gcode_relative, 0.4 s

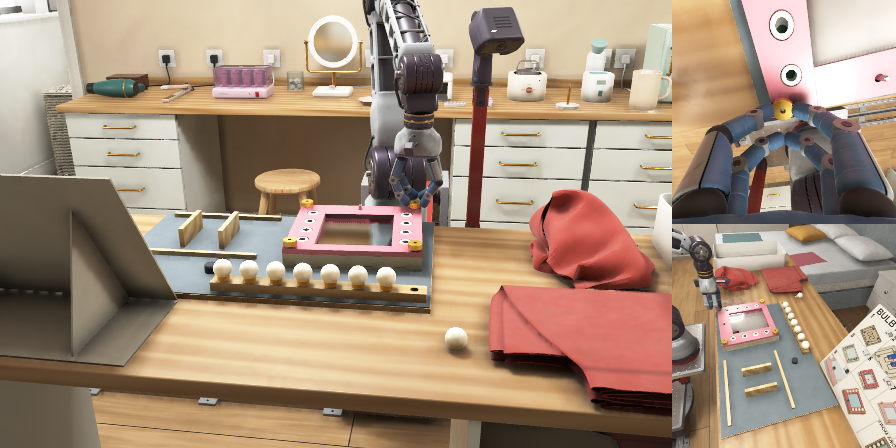R 520 55 870, 0 0 -100, -16 -99 0, 18, tips 18 -18 147, 18 16 147, -18 7 143, -18 -7 143. Base. Camera 1786 86 1314, -92 -15 -37, -15 99 -2

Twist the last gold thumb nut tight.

G91 G1 X7.9 Y11.5 Z-0.3 A0.1 B-0.2 C-43.4 S3.1
